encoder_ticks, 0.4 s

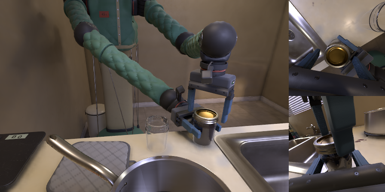R joints 74 -12 -118 41 -19 -43 -52, 1061 315 52, 95 31 -7, 31 -95 0, 69. L joints 63 19 -38 50 43 -101 145, 1048 312 106, 0 0 -100, -75 -66 0, 93. Torso joints 825. Camera 1494 74 360, -92 10 -39, 12 99 -1
2893,1909,703,2516,1827,1558,1459,69,2767,2269,1614,2619,2533,904,3698,93,825

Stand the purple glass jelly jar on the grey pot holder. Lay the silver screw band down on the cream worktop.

2893,1910,704,2519,1826,1556,1459,55,2768,2268,1614,2617,2533,903,3698,60,825
